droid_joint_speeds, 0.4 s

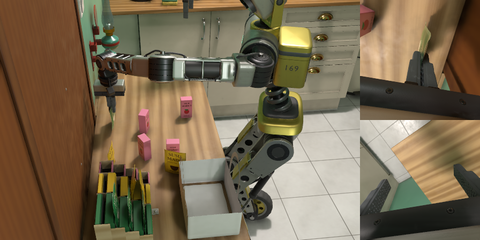R joints 146 66 -127 104 114 -101 33, 380 -349 308, 0 0 -100, 0 100 0, 110. L joints 95 19 -114 56 -73 74 136, 580 164 89, 0 0 -100, 98 21 0, 2. Torso joints 396. Base. Camera 61 1336 949, 17 -79 -59, -98 -21 0

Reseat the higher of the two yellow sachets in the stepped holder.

[0.00, 0.00, 0.00, 0.00, 0.00, 0.00, 0.00, 0.00, 0.44, 0.11, 0.19, 0.11, 0.10, 0.49, -0.58, 0.95, 0.000, 0.000, 0.000, 0.000]
